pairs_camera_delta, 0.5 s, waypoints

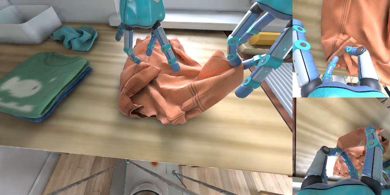R 176 -65 196, -9 56 83, -90 -39 17, 0, tips 0 -8 120, 76 0 122, 0 5 118, -81 0 120. L -7 -108 266, 1 57 82, 67 -62 42, 26, tips 0 20 123, 96 0 109, 0 -19 123, -95 0 110. Base. Head 0 56. Camera 239, 0 -56 -83

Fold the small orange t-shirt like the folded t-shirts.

R: position x=+10 y=+4 z=+3 thumb thumb_x=+0 thumb_y=+23 thumb_z=-19 index index_x=+0 index_y=+0 index_z=+0 middle middle_x=+0 middle_y=-30 middle_z=-29 ring ring_x=-4 ring_y=+0 ring_z=-3 | L: position x=+17 y=+26 z=+47 rotation rx=+0.3 ry=-1.9 rz=-1.6 grip=+1 index index_x=+0 index_y=+0 index_z=+0 middle middle_x=+0 middle_y=+0 middle_z=+0 ring ring_x=-1 ring_y=+0 ring_z=-1
